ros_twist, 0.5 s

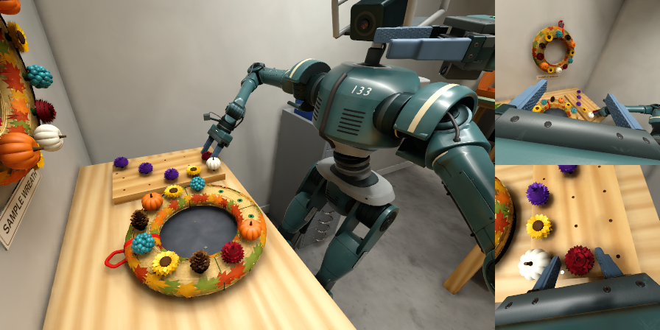R 404 -335 30, 58 5 -81, 8 -100 0, 65. L 309 218 470, 71 -70 -7, -70 -71 12, 110. Base. Camera 649 443 473, -42 -75 -51, -89 46 5

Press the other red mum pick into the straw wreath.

right_twist: {linear: {x: 0.000, y: 0.000, z: -0.010}, angular: {x: 0.00, y: -0.01, z: 0.00}}
right_gripper: {position: 0.042}
left_twist: {linear: {x: 0.000, y: 0.000, z: 0.000}, angular: {x: 0.00, y: 0.00, z: 0.00}}
left_gripper: {position: 0.110}
cmd_vel: {linear: {x: 0.000, y: 0.000}, angular: {z: 0.000}}
